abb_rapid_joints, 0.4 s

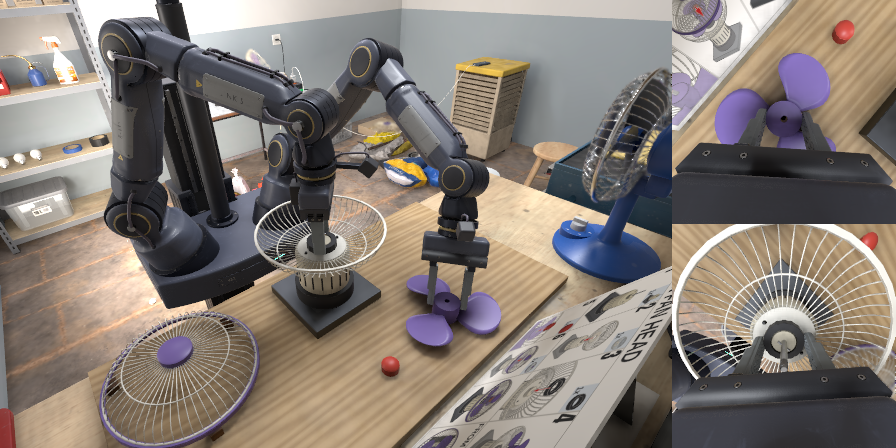R joints -61 38 -34 83 3 75 162, 426 28 165, 0 0 -100, 74 -67 0, 55. L joints 1 40 -1 78 2 47 121, 613 171 55, 25 -35 -90, -81 -59 0, 47. Torso joints 507. Base. Camera 881 -280 565, -66 50 -56, 62 78 -4
T_ROB_R: MoveAbsJ [-60.8,37.8,-34.0,83.1,3.1,74.5,162.2], vmax, fine, tool0;
T_ROB_R: g_MoveTo 54.6;
T_ROB_L: MoveAbsJ [0.7,40.4,-0.6,77.8,2.5,46.9,120.9], vmax, fine, tool0;
T_ROB_L: g_MoveTo 46.9;
Set_torso [507.1];
Set_base [0.0,0.0,0.0];

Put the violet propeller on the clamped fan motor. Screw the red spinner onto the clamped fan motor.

T_ROB_R: MoveAbsJ [-61.1,38.2,-34.6,82.9,3.6,74.8,164.9], vmax, fine, tool0;
T_ROB_R: g_MoveTo 44.9;
T_ROB_L: g_MoveTo 37.2;
Set_base [-0.1,0.1,0.0];
